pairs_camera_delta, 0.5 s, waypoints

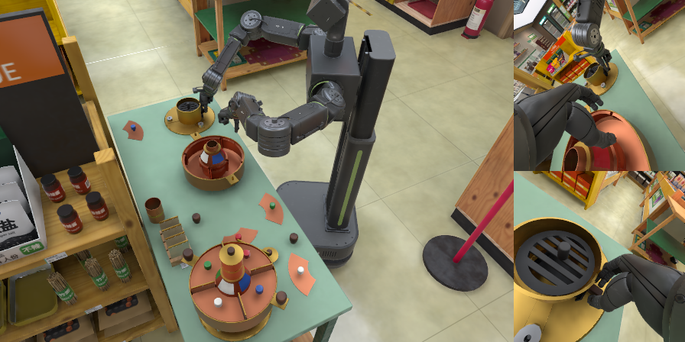R -244 -291 1799, -7 83 55, -36 -53 76, 21, tips 12 23 105, 20 56 105, 5 56 105, -8 34 56, -18 33 50. L -101 -177 1516, -1 67 74, 65 57 -51, 51, tips 12 -7 104, 20 -71 105, 5 -71 105, -8 -33 56, -18 -33 50. Base. Camera 1170, 1 -68 -74

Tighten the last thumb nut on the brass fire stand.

R: position x=+0 y=-26 z=-28 thumb thumb_x=+0 thumb_y=+0 thumb_z=+0 index index_x=+0 index_y=+0 index_z=+0 middle middle_x=+0 middle_y=+0 middle_z=+0 ring ring_x=+0 ring_y=+0 ring_z=+0 little little_x=+1 little_y=+0 little_z=+1 | L: position x=+0 y=+0 z=+0 rotation rx=-0.1 ry=+0.0 rz=+0.0 grip=-1 thumb thumb_x=+0 thumb_y=+1 thumb_z=+0 index index_x=+0 index_y=+0 index_z=+0 middle middle_x=+0 middle_y=+0 middle_z=+0 ring ring_x=+0 ring_y=+0 ring_z=+0 little little_x=+0 little_y=+0 little_z=+0
